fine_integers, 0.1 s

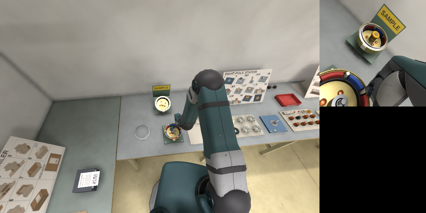R 482 177 887, 0 0 -100, 93 36 0, 0, tips 21 44 81, 17 46 124, 6 43 75. Base. Head 14 55. Camera 10 191 1758, 56 14 -82, 24 -97 0
48180,17680,88702,17827,25864,1,0,2101,4384,8063,1745,4623,12398,611,4324,7475,0,0,0,2438,9593

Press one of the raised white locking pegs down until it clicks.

48122,17681,87862,17823,25840,26,0,2097,4402,8067,1676,4763,12433,636,4345,7550,-4,0,3,2430,9591
